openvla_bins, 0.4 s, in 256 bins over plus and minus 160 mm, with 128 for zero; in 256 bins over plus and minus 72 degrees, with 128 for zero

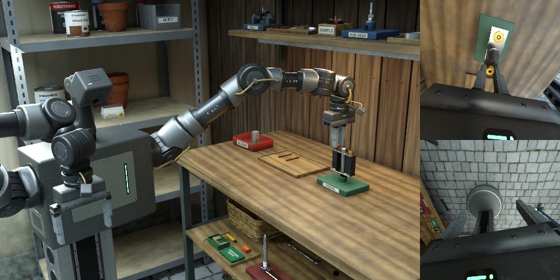R -297 214 1090, 4 95 30, -76 23 -61, 110. L 453 12 1623, 3 95 31, -87 18 -45, 16. Base. Camera 679, -4 -95 -30

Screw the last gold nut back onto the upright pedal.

128 128 128 128 128 128 255 128 129 128 129 148 135 1 128 128 128
